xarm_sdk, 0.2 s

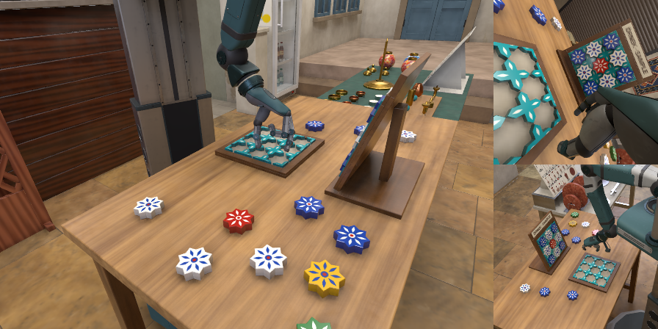R 401 107 72, 23 -23 -95, 76 65 2, 37, tips 15 11 124, 15 83 126, 6 43 74. Base. Camera 954 -259 392, -77 41 -49, 48 87 -4
arm.set_servo_cartesian([400.6, 107.3, 71.8, 178.8, 18.9, 130.3])
arm.set_gripper_position(328)
arm.move_thumb(14.6, 10.8, 124.4)
arm.move_index(14.9, 82.5, 125.6)
arm.move_middle(6.4, 43.3, 74.0)
base.move(0.0, 0.0, 0.0)

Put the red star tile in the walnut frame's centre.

arm.set_servo_cartesian([434.4, 65.1, 71.5, 178.8, 17.0, 120.5])
arm.move_thumb(14.5, 10.9, 124.4)
arm.move_index(14.9, 83.0, 125.8)
arm.move_middle(6.5, 43.3, 73.2)
base.move(0.1, 0.0, 0.0)
